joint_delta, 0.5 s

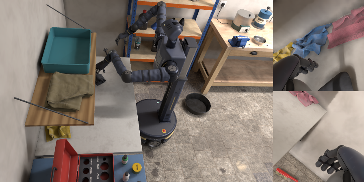R joints 14 120 -48 127 52 -10 55, 395 -441 895, 9 1 -100, 99 10 9, 55, tips 15 12 124, 21 82 125, 4 82 125, -13 82 122, -27 84 109. L joints 83 5 -92 80 41 -96 102, 616 -17 887, 11 6 -99, -88 -45 -13, 96, tips 15 12 123, 21 -106 124, 4 -106 126, -12 -107 122, -28 -103 103. Torso joints 630. Base. Camera 598 1382 2204, -17 -66 -73, -99 10 13

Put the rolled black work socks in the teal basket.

Rt500500500i500500500m500501500r500500500l500499500 L490502515477524516476500t500500500i500500500m500500500r500501499l500499499
